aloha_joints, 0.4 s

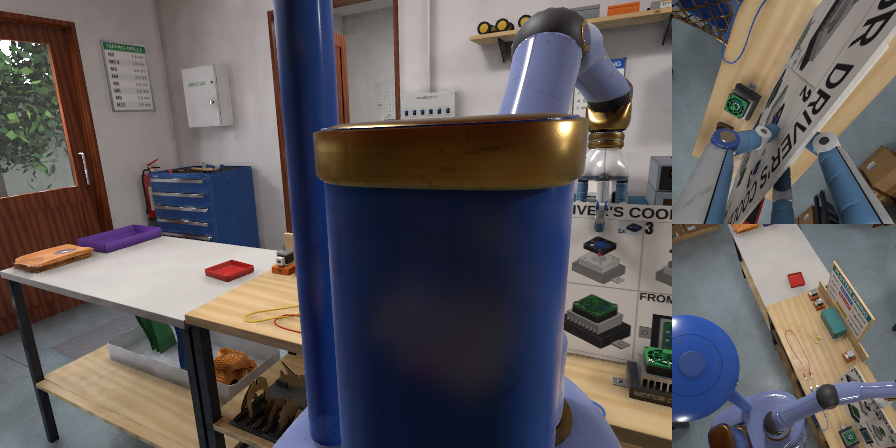R joints 3 38 -14 72 6 82 -15, 555 -108 251, -18 0 -98, 98 -1 -18, 0, tips 0 -14 144, 5 -1 145, -4 -1 145. Torso joints 579. Base. Camera -402 -69 485, 84 49 -24, 49 -87 -6
[0.049, 0.657, -0.243, 1.248, 0.099, 1.425, -0.270, 0.00, 0.000, -0.014, 0.144, 0.005, -0.001, 0.145, -0.004, -0.001, 0.145, 0.579, 0.000, 0.000, 0.000]

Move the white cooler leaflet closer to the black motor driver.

[0.058, 0.736, -0.235, 1.144, 0.110, 1.447, -0.261, 0.21, 0.000, 0.008, 0.130, -0.025, -0.014, 0.117, 0.027, -0.015, 0.117, 0.579, 0.000, 0.000, 0.000]
